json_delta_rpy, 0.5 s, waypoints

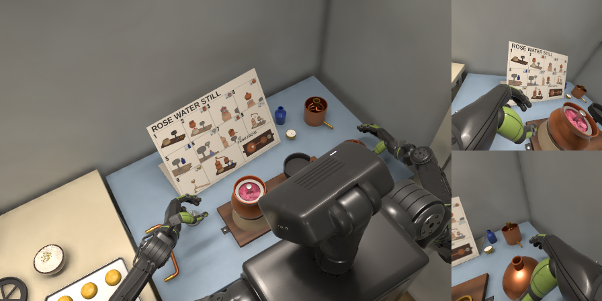R 413 -492 76, 52 59 -62, 80 -59 11, 96, tips 15 -22 117, 21 116 118, 4 116 119, -13 117 115, -28 114 95. L 441 99 176, 1 -81 -58, -100 0 -1, 32, tips 15 -23 124, 23 -70 125, 6 -70 125, -10 -40 66, -21 -39 59. Base. Camera -158 243 1274, 54 -23 -81, -49 -87 -9

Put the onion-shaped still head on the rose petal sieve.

{"right": {"position": {"x": 19.4, "y": 20.3, "z": -38.2}, "rotation": {"roll": -0.3, "pitch": -0.3, "yaw": -1.0}, "thumb": {"thumb_x": 0.0, "thumb_y": 0.1, "thumb_z": 0.0}, "index": {"index_x": 0.0, "index_y": 0.2, "index_z": -0.5}, "middle": {"middle_x": 0.0, "middle_y": 0.2, "middle_z": 0.0}, "ring": {"ring_x": -0.1, "ring_y": 0.8, "ring_z": 0.0}, "little": {"little_x": 0.5, "little_y": -0.1, "little_z": 0.0}}, "left": {"position": {"x": 0.0, "y": -0.1, "z": 0.0}, "thumb": {"thumb_x": 0.1, "thumb_y": 0.1, "thumb_z": 0.0}, "index": {"index_x": 0.0, "index_y": 0.5, "index_z": 0.0}, "middle": {"middle_x": 0.0, "middle_y": 0.0, "middle_z": 0.6}, "ring": {"ring_x": 0.0, "ring_y": 0.0, "ring_z": 0.2}, "little": {"little_x": -0.5, "little_y": 0.1, "little_z": -0.3}}}
